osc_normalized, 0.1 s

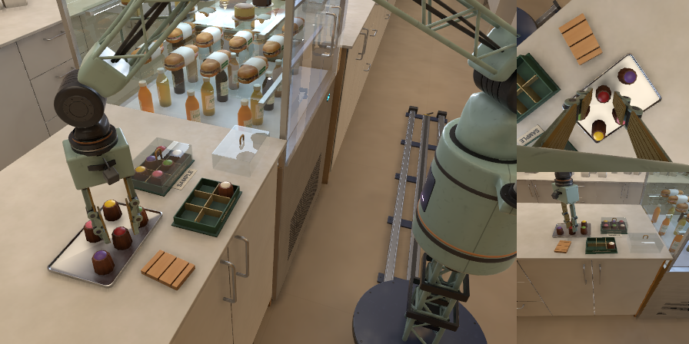R 825 491 58, 0 0 -100, 68 74 0, 54. Base. Camera 282 1014 748, 27 -74 -61, -94 -35 1

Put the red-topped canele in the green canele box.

[0.000, 0.000, -0.003, 0.000, 0.000, 0.000, 0.57, 0.000, 0.000, 0.000]
